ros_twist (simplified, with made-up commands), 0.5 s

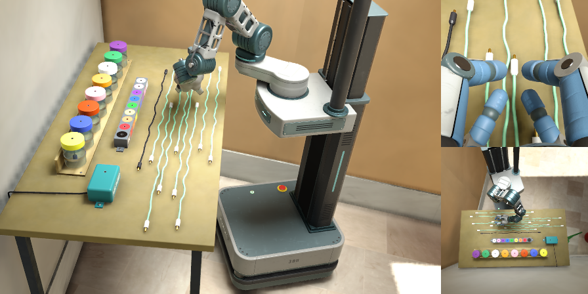R 388 -183 76, -24 -76 -60, -54 62 -57, 30, tips 0 -25 158, 24 0 158, 0 25 157, -25 0 158. Base. Camera 729 1456 1049, -22 -76 -61, -97 23 6

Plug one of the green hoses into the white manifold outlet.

twist: {linear: {x: -0.016, y: -0.038, z: -0.077}, angular: {x: 0.00, y: 0.00, z: 0.00}}
gripper: {position: 0.011}
thumb: {thumb_x: 0.000, thumb_y: 0.023, thumb_z: 0.000}
index: {index_x: -0.022, index_y: 0.000, index_z: 0.000}
middle: {middle_x: 0.000, middle_y: -0.022, middle_z: 0.000}
ring: {ring_x: 0.022, ring_y: 0.000, ring_z: 0.000}
cmd_vel: {linear: {x: 0.000, y: 0.000}, angular: {z: 0.000}}
